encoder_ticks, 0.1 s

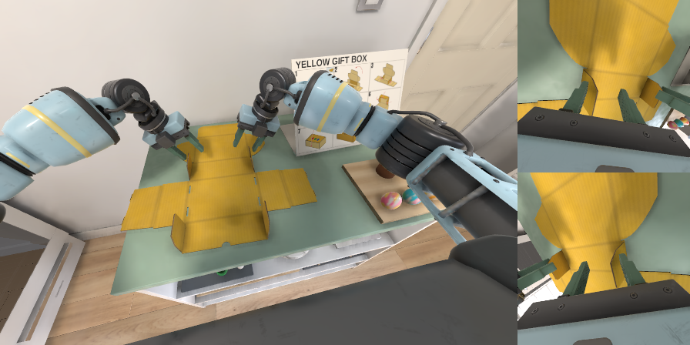R joints 109 22 -73 71 -91 76 -130, 638 -65 76, 9 41 -91, -6 -91 -42, 55. L joints 113 26 -81 68 -83 75 -142, 645 105 73, 6 -40 -91, -4 -92 40, 55. Torso joints 356. Base. Head -12 50. Camera 206 -16 453, 63 -13 -76, -21 -98 0
3285,2299,1216,2852,1010,2918,566,55,3336,2339,1128,2818,1107,2900,433,55,356,0,0,2048,1911,2616

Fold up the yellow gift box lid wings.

3322,2254,1171,2739,934,2916,545,77,3363,2283,1090,2700,1030,2890,414,77,356,0,0,2048,1910,2616
